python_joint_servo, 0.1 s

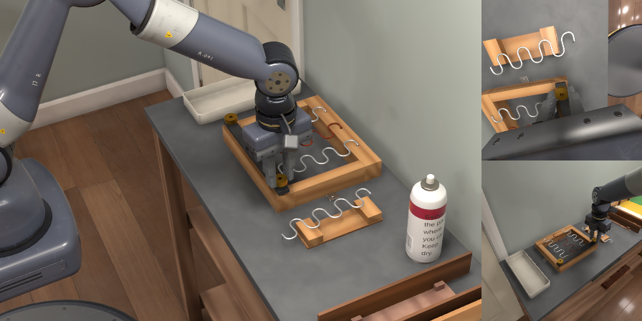R joints 19 42 82 1 56 -114, 521 -156 71, 0 1 -100, -100 -8 0, 25. Torso joints 358. Camera 44 -1121 985, 30 72 -63, 90 -44 -7
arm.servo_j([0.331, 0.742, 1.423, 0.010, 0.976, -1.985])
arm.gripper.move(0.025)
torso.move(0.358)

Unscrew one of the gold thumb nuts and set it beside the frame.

arm.servo_j([0.331, 0.737, 1.423, 0.007, 0.976, -2.498])
arm.gripper.move(0.012)
